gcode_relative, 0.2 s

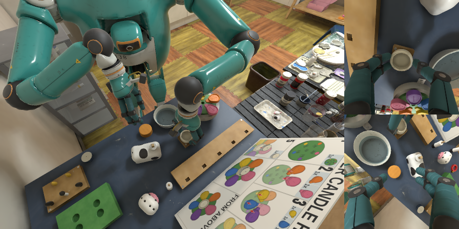R 410 -10 134, 35 21 -91, 92 -27 29, 61, tips 0 -40 146, 12 38 147, -12 38 147. L 485 141 41, 3 2 -100, -83 -56 -4, 44, tips 0 31 146, 12 -30 147, -12 -29 147. Base. Camera 732 45 568, -55 10 -83, 23 97 -4

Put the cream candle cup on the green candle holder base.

T1 G91 G1 X0.0 Y0.0 Z0.0 A0.0 B0.0 C0.0 S60.8
T2 G91 G1 X0.0 Y0.0 Z0.0 A0.0 B0.0 C0.0 S28.6
T2 M100 (thumb) 0.0 -4.6 -2.5
T2 M100 (index) 0.0 3.0 -1.4
T2 M100 (middle) 0.0 2.3 -1.6
